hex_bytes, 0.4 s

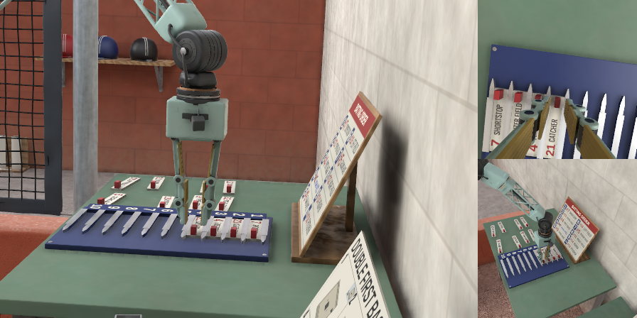R -77 425 1567, 0 100 0, -100 0 7, 30. Camera 489, 1 19 98, 100 -4 0

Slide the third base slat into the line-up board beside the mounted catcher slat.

58084173D80C8007E4D46
